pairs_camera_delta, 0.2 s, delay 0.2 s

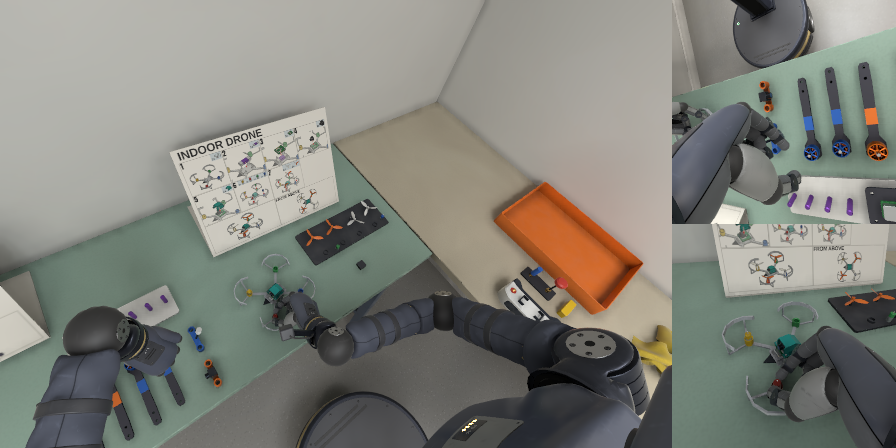R -146 228 815, -67 40 62, -3 -85 52, 3, tips 18 34 124, 17 59 125, 6 45 62, -10 43 56, -22 42 51. L -373 246 642, -56 10 82, -68 -63 -39, 16, tips 15 -25 124, 15 -69 126, 7 -43 74, -10 -40 66, -21 -39 59. Base. Camera 845, 16 -54 -83

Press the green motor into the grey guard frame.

R: position x=+2 y=-9 z=-14 grip=+3 thumb thumb_x=-3 thumb_y=-3 thumb_z=+0 index index_x=-1 index_y=+2 index_z=+0 middle middle_x=+0 middle_y=-1 middle_z=+5 ring ring_x=+0 ring_y=-4 ring_z=+4 little little_x=+0 little_y=-1 little_z=+3 | L: position x=+0 y=+0 z=+0 grip=-1 thumb thumb_x=+0 thumb_y=+0 thumb_z=+0 index index_x=+0 index_y=+0 index_z=+0 middle middle_x=+0 middle_y=+0 middle_z=+0 ring ring_x=+0 ring_y=+0 ring_z=+0 little little_x=+0 little_y=+0 little_z=+0 | base forward=+0 left=+0 turn_left=+0.0
